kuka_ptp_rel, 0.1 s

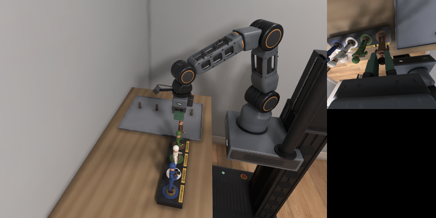R joints -33 13 101 0 66 33, 418 236 193, 0 0 -100, 1 -100 0, 18. Torso joints 475. Base. Camera 361 884 683, 15 -80 -58, -98 -21 3

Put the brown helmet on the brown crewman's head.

PTP_REL {A1 -0.01, A2 0.16, A3 0.17, A4 0.00, A5 -0.32, A6 0.01}
GRIP(0.1)
